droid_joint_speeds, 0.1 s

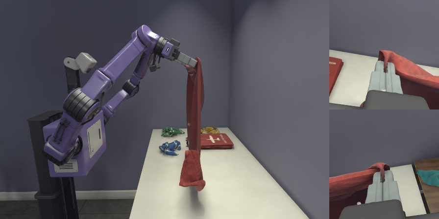R joints 142 30 87 65 -66 -94 63, 613 -200 1453, 88 1 -47, 1 -100 0, 4. L joints 132 32 104 66 -74 -104 65, 611 220 1453, 88 0 -47, 0 -100 0, 4. Torso joints 711. Base. Camera 528 -1052 1456, -3 98 -21, 100 3 -3

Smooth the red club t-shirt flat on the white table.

[0.03, -0.12, 0.01, -0.22, 0.05, -0.03, -0.09, 0.98, 0.05, -0.06, 0.01, -0.12, 0.03, -0.04, -0.04, 0.99, 0.092, 0.000, 0.000, 0.00]
